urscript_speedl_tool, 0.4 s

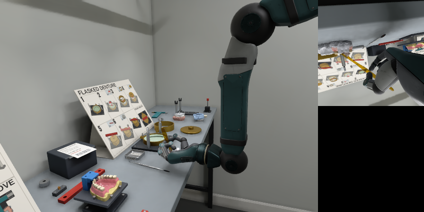R 10 270 678, -47 -38 80, -85 45 -28, 1, tips 18 34 106, 19 56 109, 7 45 62. Base. Camera 364, -1 22 98, 100 4 0

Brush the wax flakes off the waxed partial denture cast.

speedl(in_tool([0.011, 0.006, 0.008, 0.00, 0.00, 0.00]), a=5)
rq_move(254)
set_thumb([0.000, 0.000, 0.000])
set_index([0.000, 0.000, 0.000])
set_middle([0.000, 0.000, 0.000])
set_base([0.000, 0.000, 0.000])
